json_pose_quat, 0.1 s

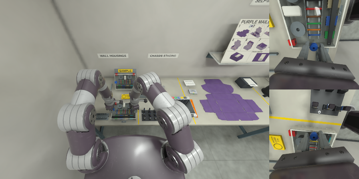R 412 0 63, 0 0 -100, -96 -29 0, 34. L 411 191 63, 0 -1 -100, -98 20 0, 34. Base. Head 0 52. Camera 19 1 846, 62 0 -78, 0 -100 0
{"right": {"position": [0.412, 0.000, 0.063], "rotation": [0.001, 0.803, -0.596, 0.000], "gripper": 0.034}, "left": {"position": [0.411, 0.191, 0.063], "rotation": [0.003, 0.633, -0.774, 0.002], "gripper": 0.034}, "base": [0.000, 0.000, 0.000], "head": [-0.001, 0.899]}

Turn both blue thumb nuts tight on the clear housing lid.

{"right": {"position": [0.412, -0.001, 0.063], "rotation": [0.002, 0.921, -0.390, 0.000]}, "left": {"position": [0.412, 0.191, 0.063], "rotation": [0.003, 0.798, -0.602, 0.002]}}
